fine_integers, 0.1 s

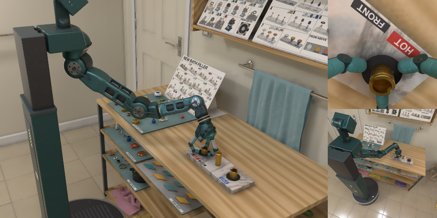R 516 -404 32, 0 0 -100, -14 99 0, 49, tips 0 -33 140, 28 16 139, -28 16 139. Base. Camera -353 -1487 899, 46 78 -42, 86 -51 1
51599,-40414,3213,2140,-31332,-57,4861,0,-3316,14042,2808,1621,13872,-2791,1611,13872,0,0,0

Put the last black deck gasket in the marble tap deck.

51602,-40424,2639,2134,-31350,-35,3386,0,-3066,13892,2658,1421,13772,-2641,1411,13772,1,0,4
